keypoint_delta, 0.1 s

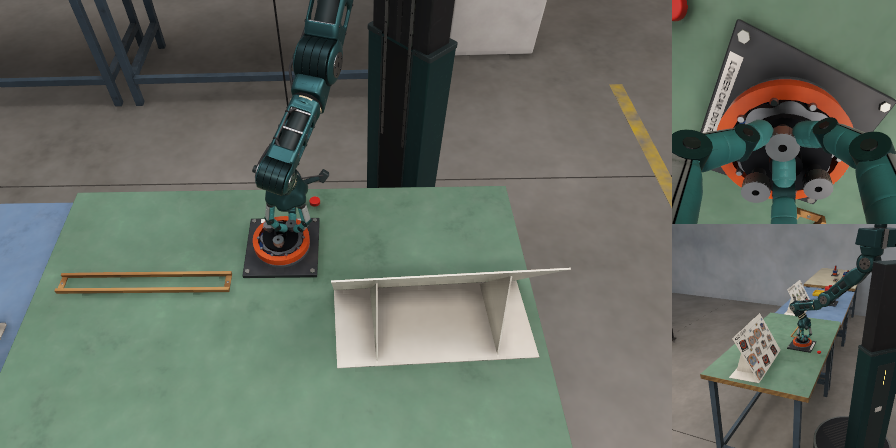R -143 983 814, -1 100 -1, -9 -1 -100, 18, tips 0 -18 152, 14 8 152, -15 9 152. Base. Camera 1859, -3 77 64, 100 4 0

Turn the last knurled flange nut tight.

R499499501513500483493501519t500513494i485491491m516489491 B500500500
